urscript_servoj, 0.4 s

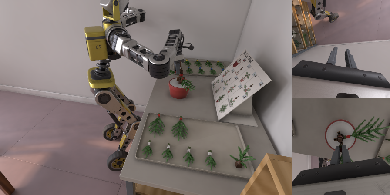R joints 71 73 -62 130 83 -97 -117, 363 -282 947, 17 -2 -98, -14 -99 0, 8. L joints 97 22 71 118 -114 -98 -102, 76 512 1014, -14 -12 -98, -67 74 0, 25. Torso joints 367. Base. Camera -100 -1097 1376, 26 79 -56, 95 -31 1
servoj([1.2418, 1.2663, -1.0817, 2.2673, 1.4501, -1.6861, -2.0492]) # right
rq_move(236) # right
servoj([1.6998, 0.3769, 1.2439, 2.0681, -1.9920, -1.7159, -1.7854]) # left
rq_move(197) # left
set_torso([0.367])
set_base([0.000, 0.000, 0.0000])

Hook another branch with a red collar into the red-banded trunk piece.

servoj([1.2333, 1.2690, -1.0857, 2.2619, 1.4415, -1.6747, -2.0672]) # right
rq_move(255) # right
set_base([0.000, 0.000, -0.0002])
